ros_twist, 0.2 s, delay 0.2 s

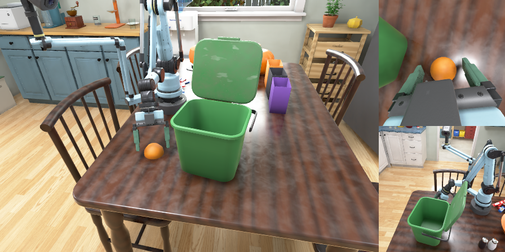R 273 -228 786, 45 -22 -87, -44 -90 0, 94. Camera 901 -479 1296, -70 46 -54, 56 83 -3

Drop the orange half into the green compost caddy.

twist: {linear: {x: -0.001, y: -0.004, z: -0.004}, angular: {x: 0.00, y: 0.00, z: 0.00}}
gripper: {position: 0.086}
